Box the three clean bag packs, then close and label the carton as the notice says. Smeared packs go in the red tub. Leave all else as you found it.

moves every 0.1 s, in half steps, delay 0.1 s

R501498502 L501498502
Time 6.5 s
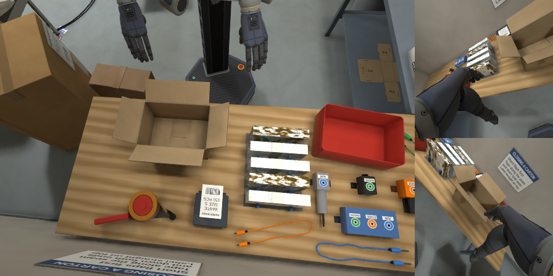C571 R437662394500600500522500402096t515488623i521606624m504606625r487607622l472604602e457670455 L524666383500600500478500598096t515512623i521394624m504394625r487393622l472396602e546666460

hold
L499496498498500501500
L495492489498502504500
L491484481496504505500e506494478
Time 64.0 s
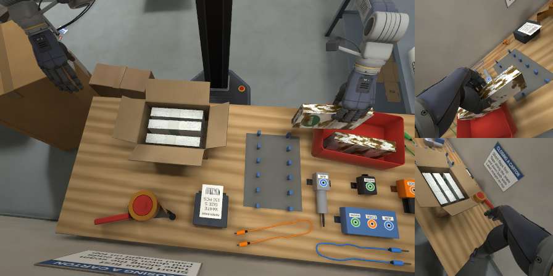C571 R386650359500600500537500407096t515488623i521606624m504606625r487607622l472604602e373646442 L595663326500600500517500598025t516473624i521432625m504433625r488434621l472434610e619636425

L607500511t498487496i499507498r500501500e502498516
L609498510499504498500e502494506
L604502511499506498500e502494499
L587510511500506497500e499500496
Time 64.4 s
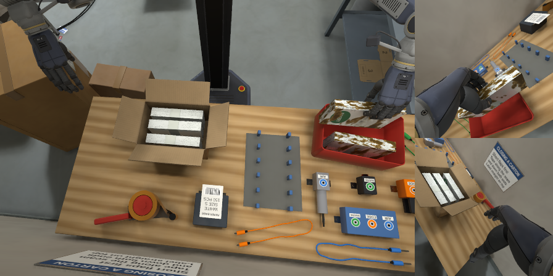C571 R386650359500600500537500407096t515488623i521606624m504606625r487607622l472604602e373646442 L616663328499600500520500598025t516473624i520432625m504433625r488434621l472434610e619636427

L563518509e499502491
L534520505500502500500e498504494
L511516502e499504498
L501508502
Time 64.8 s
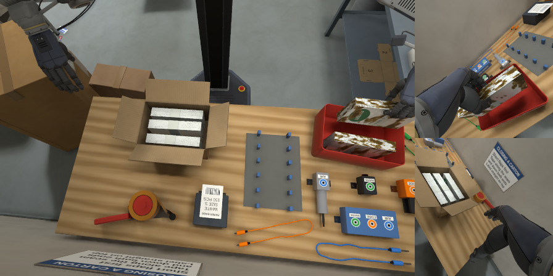C571 R386650359500600500537500407096t515488623i521606624m504606625r487607622l472604602e373646442 L630667330500600500523500597025t515473623i520432625m504433625r488433621l472434610e619636426

hold
hold
hold
hold
L497496502
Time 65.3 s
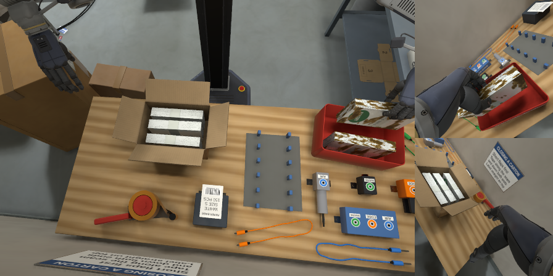C571 R386650359500600500537500407096t515488623i521606624m504606625r487607622l472604602e373646442 L631669330500600500523500597025t515473623i520432625m504433625r488433621l472434610e619637426

hold
Lt500487497m501507498r500502500
hold
hold
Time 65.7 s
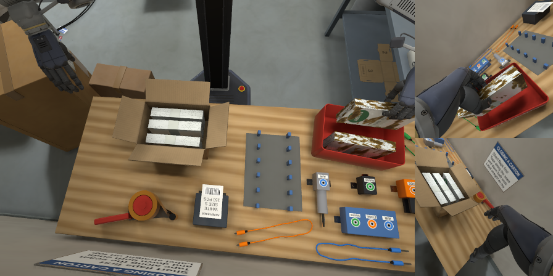C571 R386650359500600500537500407096t515488623i521606624m504606625r487607622l472604602e373646442 L630669330500600500523500597025t515473624i520432625m504433626r488434622l472434610e619637426

L501516504
L504540505
L506564505
L508578504
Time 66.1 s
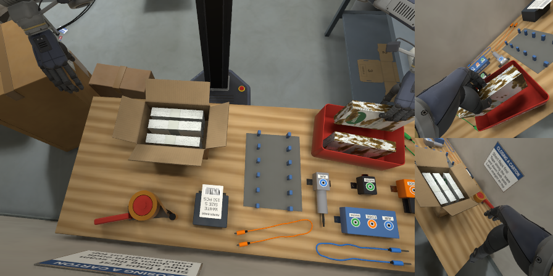C571 R386650359500600500537500407096t515488623i521606624m504606625r487607622l472604602e373646442 L631677330500600500523500597025t516473624i520432625m504433626r488434622l472434610e617642426

L504588502e484538502
L500588503e484536502
L498572504e484532499
L498552501e488524497
